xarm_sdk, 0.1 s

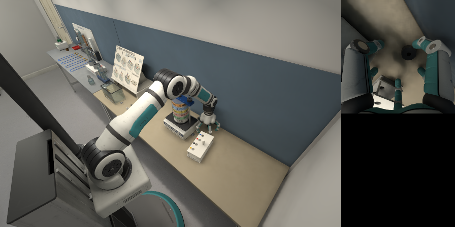R 679 136 821, 0 0 -100, 15 -99 0, 108, tips 0 -61 147, 59 -19 147, 37 50 147, -37 51 147, -60 -20 147. Base. Camera 139 -397 1696, 33 64 -69, 85 -53 -9
arm.set_servo_cartesian([678.7, 136.0, 820.5, 180.0, 0.2, 8.7])
arm.set_gripper_position(579)
arm.move_thumb(0.0, -61.0, 146.5)
arm.move_index(59.3, -19.1, 146.5)
arm.move_middle(36.5, 50.2, 146.9)
arm.move_ring(-36.8, 50.7, 146.8)
arm.move_little(-60.1, -19.6, 147.0)
base.move(0.0, 0.0, 0.0)

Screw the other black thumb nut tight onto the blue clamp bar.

arm.set_gripper_position(488)
arm.move_thumb(0.0, -55.4, 146.5)
arm.move_index(48.3, -15.1, 146.5)
arm.move_middle(29.5, 41.2, 146.9)
arm.move_ring(-29.8, 41.7, 146.8)
arm.move_little(-49.1, -15.7, 147.0)
